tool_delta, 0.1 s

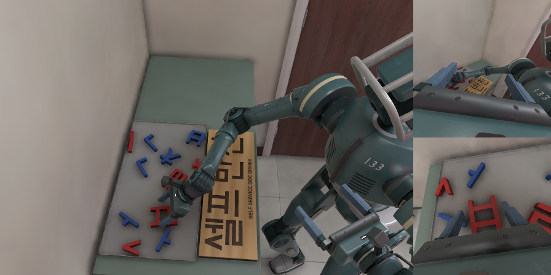R -130 1098 605, -64 77 -8, -11 1 99, 84. L 259 656 387, -46 7 89, 89 0 46, 110. Base. Camera 1946, 2 76 65, 100 -2 0

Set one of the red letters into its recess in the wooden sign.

R493500508 L500500500
